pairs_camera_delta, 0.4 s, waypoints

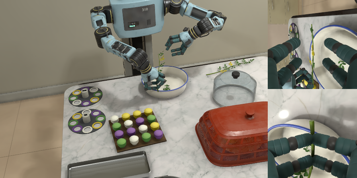R 123 -10 1670, 46 62 63, -89 36 29, 0, tips 19 -6 109, 19 6 109, -19 6 109, -19 -6 109. L 200 -215 1769, -76 50 42, 65 55 52, 35, tips 19 25 131, 19 -26 131, -19 -25 131, -19 25 131. Base. Camera 1786, -9 -82 -57

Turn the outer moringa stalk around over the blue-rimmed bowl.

R: position x=+3 y=+16 z=+5 grip=+1 thumb thumb_x=+0 thumb_y=+7 thumb_z=-5 index index_x=+0 index_y=-11 index_z=-9 middle middle_x=+0 middle_y=-10 middle_z=-7 ring ring_x=+0 ring_y=+10 ring_z=-8 | L: position x=+2 y=+17 z=+6 grip=-14 thumb thumb_x=+0 thumb_y=-6 thumb_z=+0 index index_x=+0 index_y=+8 index_z=+0 middle middle_x=+0 middle_y=+6 middle_z=+0 ring ring_x=+0 ring_y=-6 ring_z=-1
